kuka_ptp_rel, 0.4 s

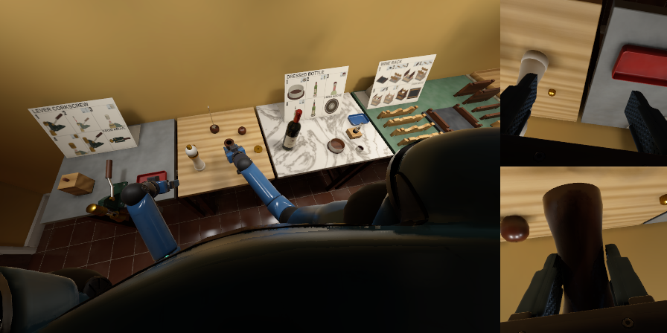R joints -19 6 78 -14 -25 16, 635 -45 117, 85 19 -50, -22 98 0, 46. L joints 16 -9 122 11 -85 -20, 464 283 187, 50 -5 -87, 10 99 0, 94. Torso joints 830. Base. Camera 91 -17 897, 45 -12 -88, -26 -97 0

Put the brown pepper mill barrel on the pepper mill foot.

R: PTP_REL {A1 -0.77, A2 0.58, A3 4.81, A4 3.20, A5 -5.25, A6 -3.57}
R: GRIP(37.0)
L: PTP_REL {A1 5.57, A2 9.95, A3 -11.72, A4 5.89, A5 -1.32, A6 -12.52}
